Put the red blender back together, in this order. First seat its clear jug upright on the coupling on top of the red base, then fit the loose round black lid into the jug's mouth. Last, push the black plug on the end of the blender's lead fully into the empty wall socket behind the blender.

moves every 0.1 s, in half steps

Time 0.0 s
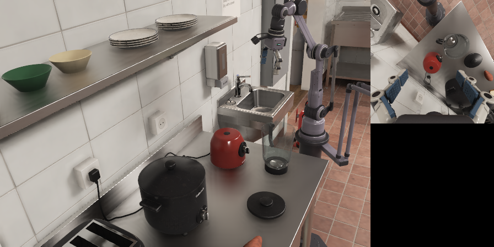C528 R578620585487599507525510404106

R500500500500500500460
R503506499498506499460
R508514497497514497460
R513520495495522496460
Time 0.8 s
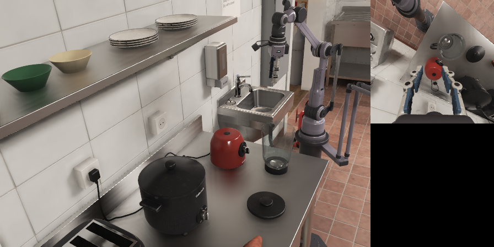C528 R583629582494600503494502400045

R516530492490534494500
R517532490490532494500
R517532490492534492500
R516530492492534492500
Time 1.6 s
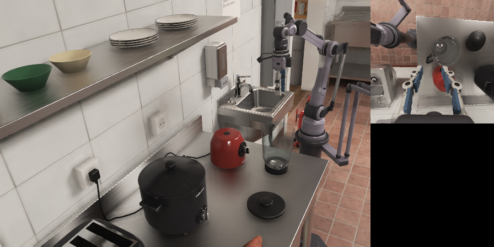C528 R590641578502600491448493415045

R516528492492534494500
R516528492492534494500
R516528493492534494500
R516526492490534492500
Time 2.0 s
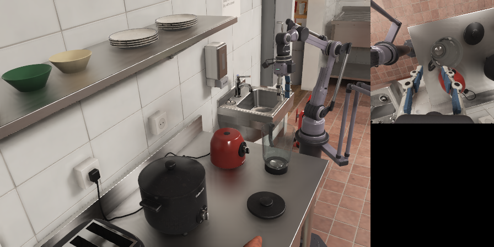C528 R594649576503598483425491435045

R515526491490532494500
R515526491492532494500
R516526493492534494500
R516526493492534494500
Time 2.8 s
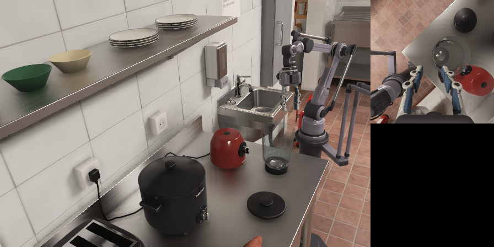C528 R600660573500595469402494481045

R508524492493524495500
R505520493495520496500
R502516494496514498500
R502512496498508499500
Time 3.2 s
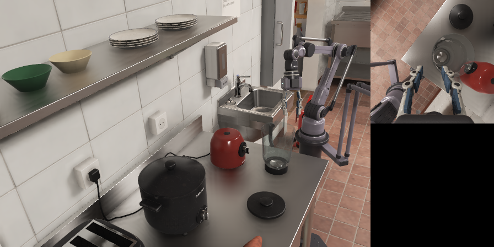C528 R601665571498594466400496494045

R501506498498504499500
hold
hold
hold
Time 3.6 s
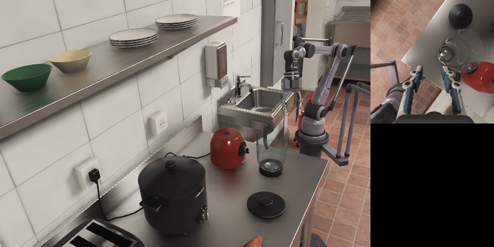C528 R601665571498594466400496495045

hold
hold
R482494492
R463488485
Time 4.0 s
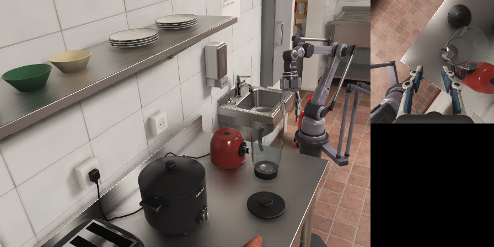C528 R599664570498594466400496495045

R456488482
R458494481500498500500
R470504483
R484514487
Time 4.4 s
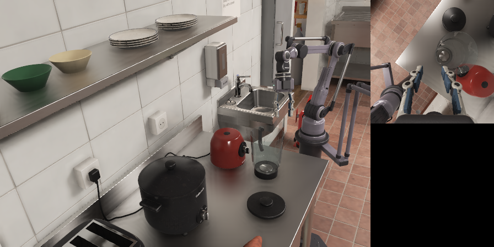C528 R591664566498594466400496494045

R493512491
hold
R500502500
hold
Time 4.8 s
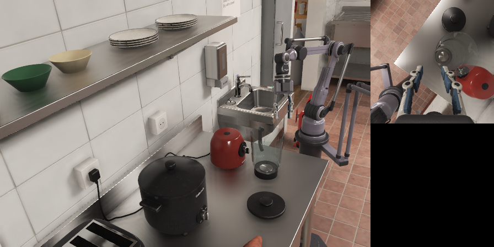C528 R590665565498594466400496495045

R500500500
hold
R498502499
R491514490
R482530480500498500500
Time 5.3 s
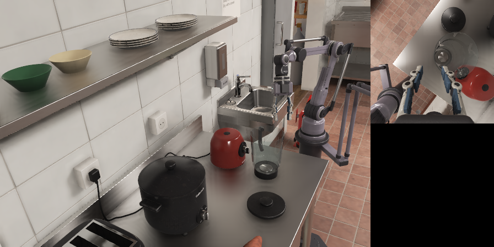C528 R589667564498594466400496494045

R486550477
R495564476
R500562478
R499554480
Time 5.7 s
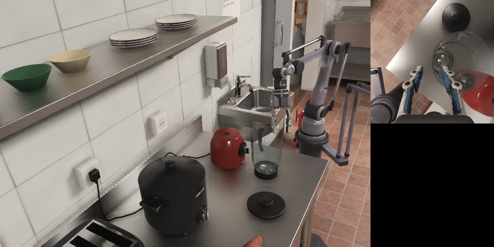C528 R588681559498594466400496494045

R498542484
R498530488
R500514494
hold
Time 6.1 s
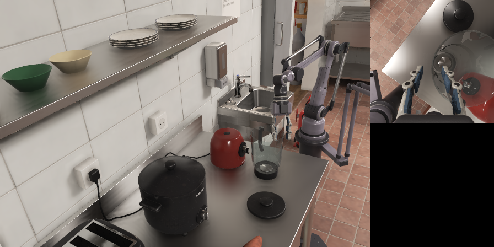C528 R588686556498594466400496494045

hold
hold
R500500500500500500460
R500500500500500500460
R500500500500500500460
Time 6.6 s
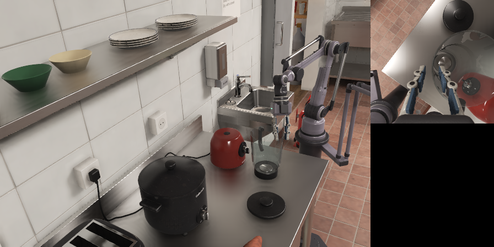C528 R588686556498594466400496494032

hold
hold
hold
hold
hold
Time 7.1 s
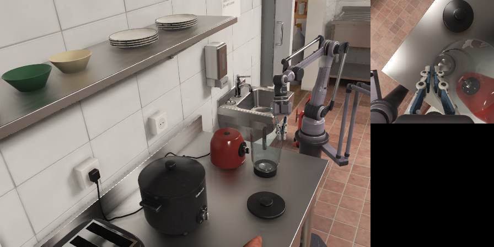C528 R588686556498594466400496494006

R500486500500504500500
R503470497500506500500
R506454492499508502500
R512438487498512504500
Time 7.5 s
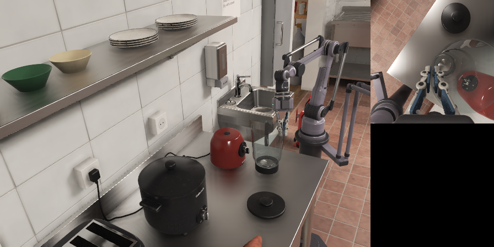C528 R589679555498594466400497499006

R521432476498516504500
R529434467499522502500
R521440465499528502500
R505440472499534502500
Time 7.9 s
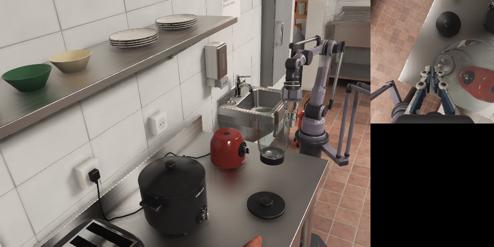C528 R593665549491594468402497519006

R483442484497534501500
R465446501499536502500
R451450514501536503500
R445448518501536503500
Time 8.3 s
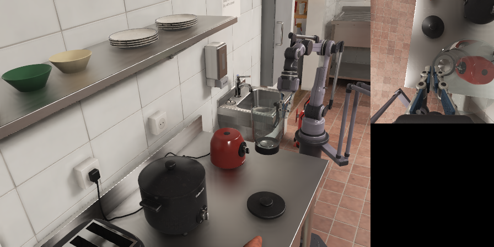C528 R585654549483594471411498545006

R437450522501536503500
R434454525501536503500
R432458528500536504500
R429460529500536504500
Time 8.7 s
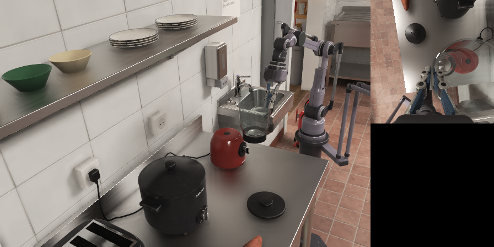C528 R570645555476594477427498568006

R427462530501536503500
R425468530504536502500
R425476530504536502500
R425480530501536503500
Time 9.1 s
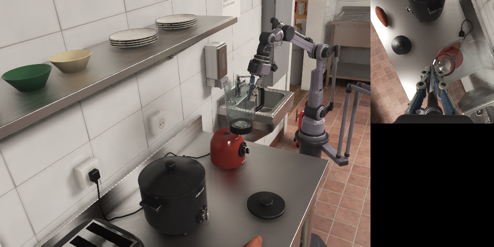C528 R554639561471595485449499586006

R427488530501536503500
R428496527504534502500
R437502522504532502500
R447506519504528502500
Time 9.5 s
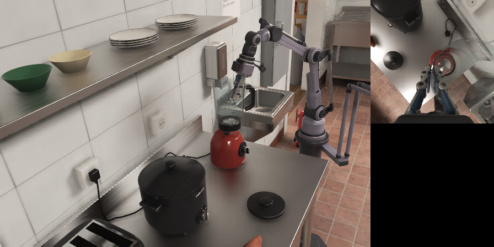C528 R539639566468595492473499596006

R455510516504524502500
R463512511504520502500
R475512507504518502500
R482510508504516502500
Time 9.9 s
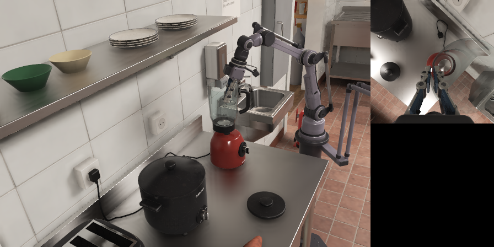C528 R531642569467594498488498599006

R490508504504512500500
R495506502504508500500
hold
R502498501503502499500
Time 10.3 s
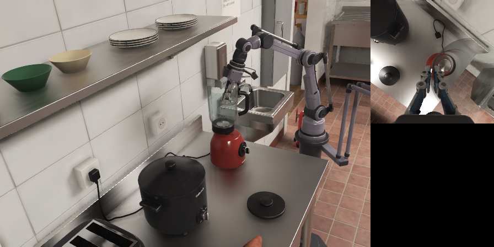C528 R530644569467594500493497600006

hold
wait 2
R503496499
R504498495504500500500
R507500494
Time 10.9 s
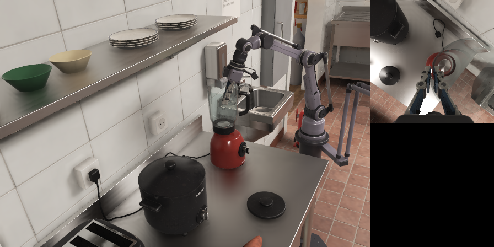C528 R530644569468595501494497600006

R508500492
R508500492
R508500492504500500500
R508500492
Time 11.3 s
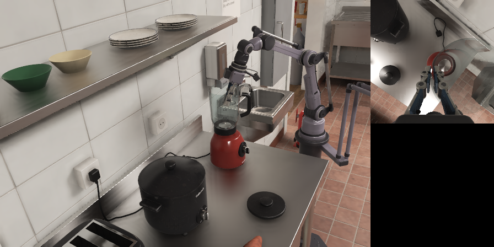C528 R532645567468595501494496600006

R508500492
R507502494
R506502496
R504502495
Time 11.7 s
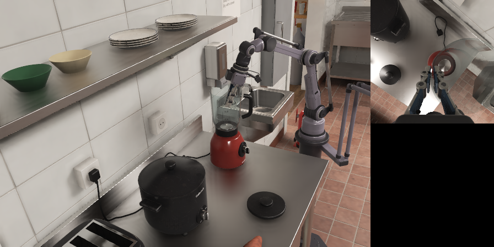C528 R533647566468595501494496600006

R503504497
R503506499
R502506501504500500500
R502506501
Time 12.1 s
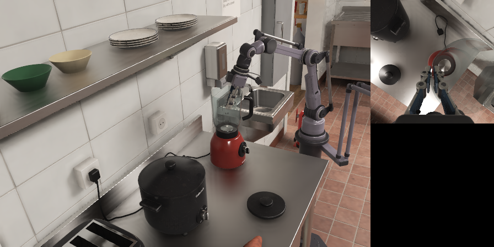C528 R533648565468595502494496600006

R500496500
hold
hold
hold
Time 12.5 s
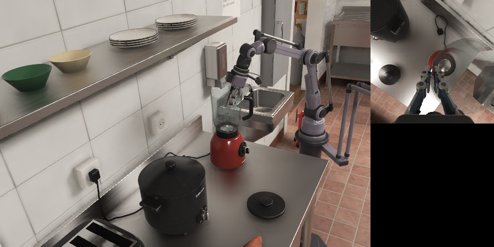C528 R533648565468595502494496600006

hold
hold
R501500503500500500540
R501500503500500500540
R500500500502500501540
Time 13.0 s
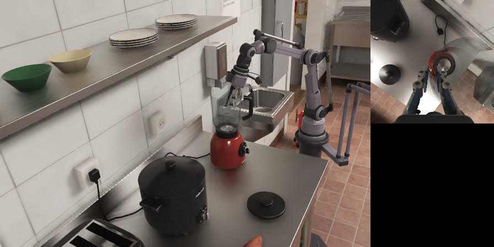C528 R533648565468595502494496600028

R501500498502500501540
R500500500500500500529
hold
hold
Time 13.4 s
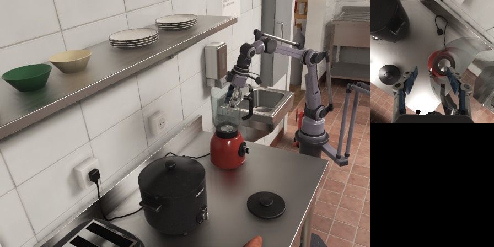C528 R533648565467595502494496600069

hold
hold
R503490499
R505474498
R509456499
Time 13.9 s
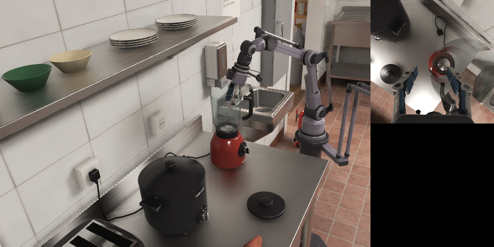C528 R534644565468595502494496600070

R513444499
R523440481501494503500
R533444462500486506500
R540472439501482507500
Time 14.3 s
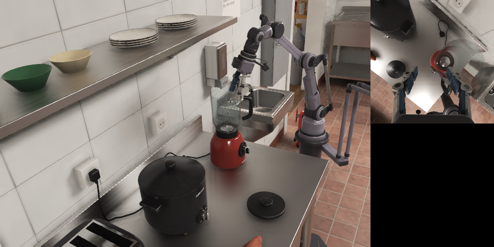C528 R540632560465594500488496599070

R541508422501480507500
R536542418500480506500
R531564426498480504500
R525576435497478501500
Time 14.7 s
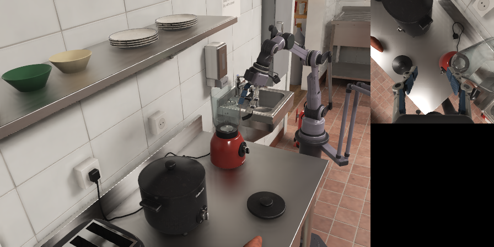C528 R548643543462592494473494596070

R519580443496478500500
R518584445496480498500
R518586445496480498500
R518586447496480498500
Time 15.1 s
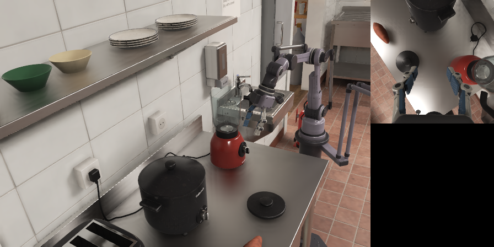C528 R552661530463592486458497591069

R518586447496480498500
R520584446498482499500
R521584444498482499500
R523582445496480500500
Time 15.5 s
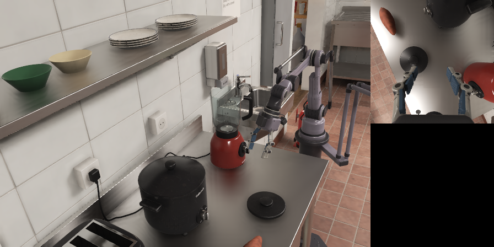C528 R556680518466592479445499584069

R524582443496480500500
R525580443497482501500
R523576445497482501500
R520568452497484501500
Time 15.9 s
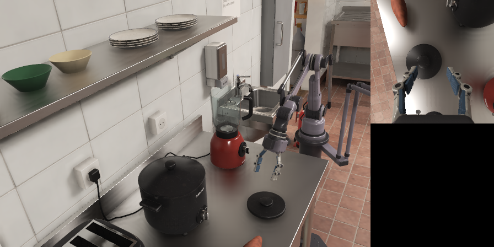C528 R561698506468591472434500575069

R514558460497486501500
R508544471497488501500
R502534479499490502500
R501520487500494500500
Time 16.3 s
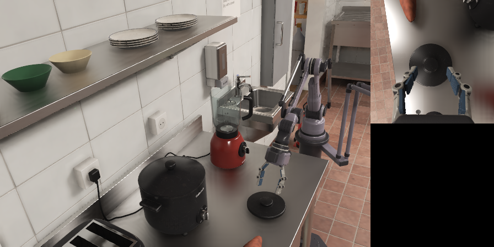C528 R563707500469590468428500569070

R500508496
hold
hold
R496518494
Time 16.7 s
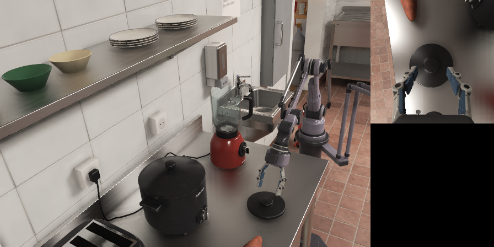C528 R563708499470590468428500569070

R493538486
R489540485
R490534487
R490528492
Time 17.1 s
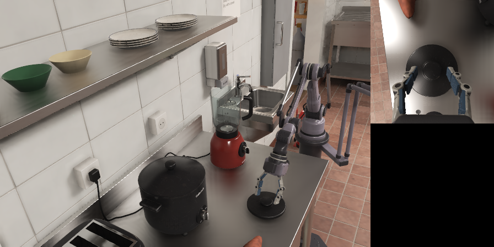C528 R560717496470590468428500569070

R492522492
hold
hold
hold
R500500500500500500460
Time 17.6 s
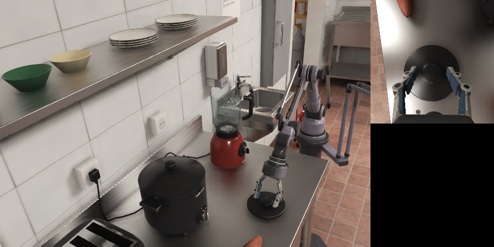C528 R560719496470590468428500569069

R500500500500500500460
R500500500500500500460
R500500500500500500460
R500500500500500500490
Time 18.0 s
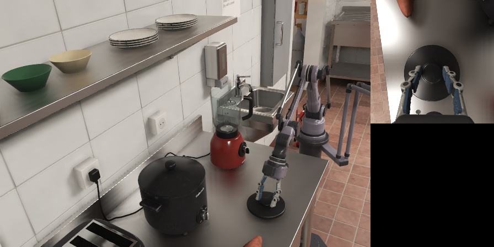C528 R560719496470590468428500569050

R500500500500500500490
R500500500500500500490
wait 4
R499480502500502500500
R498458506500504500500
R497442514500508500500
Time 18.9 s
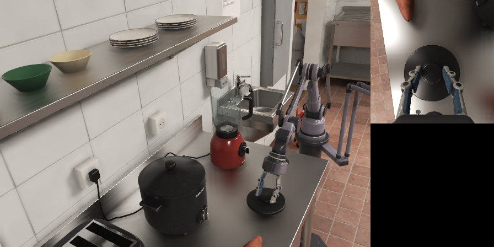C528 R559713496469590469429500571050

R495430524500510500500
R490418535499512502500
R486412544499514502500
R486412549500514500500
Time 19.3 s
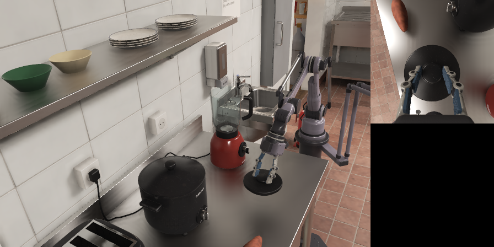C528 R557694505466590472437500577050

R488414551500514500500
R488416556499516502500
R488416556499516502500
R489414554500516500500
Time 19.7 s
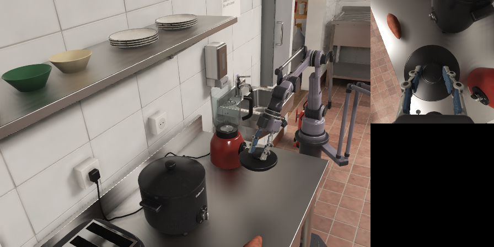C528 R555675517463590476446500584050

R489412554502516501500
R489412552502514501500
R490410550500514500500
R494410547499514502500
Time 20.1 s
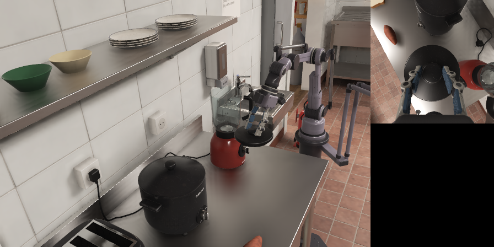C528 R552655528461590481456500590050

R494410545499514502500
R494410547500516500500
R491412548500516500500
R486414555499516502500
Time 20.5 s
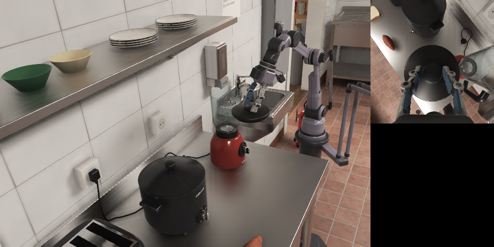C528 R551635539459590486467500594050

R481422561499516502500
R475434572501516503500
R467452580502516501500
R460472587500518500500
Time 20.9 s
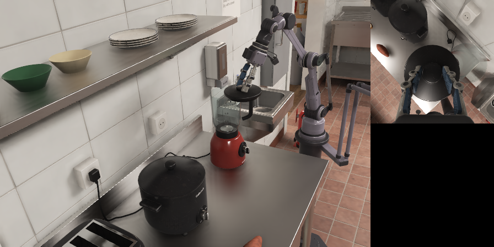C528 R545622556457590491479500598050

R456490590499518502500
R457504584501516503500
R461514575502514501500
R467518564502512501500
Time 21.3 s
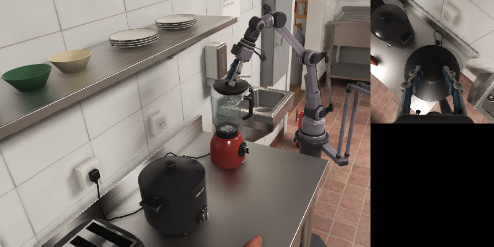C528 R536624574456590496490500600050

R473518549500510500500
R479516535500510500500
R487514525500508500500
R495510513502506501500
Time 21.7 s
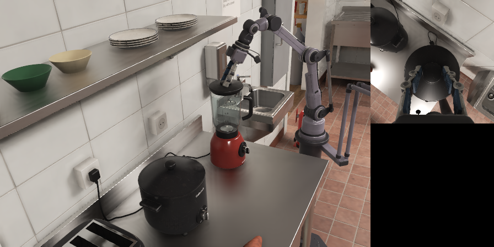C528 R532627581455589499497500600050

hold
R500500500
hold
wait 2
R500502500498500499500
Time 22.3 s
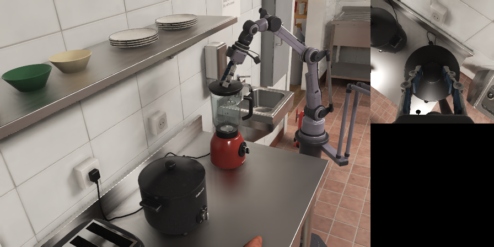C528 R532628581455589500498499600050

R500506500497500497500
R500508500
R500510500
R500512500
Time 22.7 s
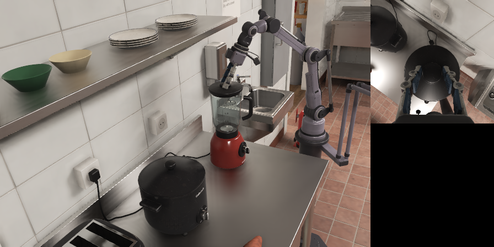C528 R532630581457590498498501600050

R500510500
R500510500
R500510500
R500510500
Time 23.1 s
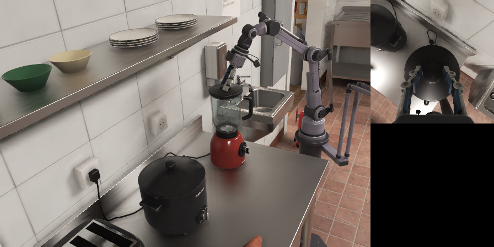C528 R532632581457590499498500600050

R500510500
R500510500
R500510500
R500512500
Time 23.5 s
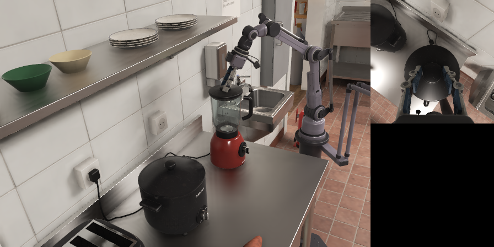C528 R532633581456590499498500600050

R500500500
hold
hold
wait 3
R501500498500500500510
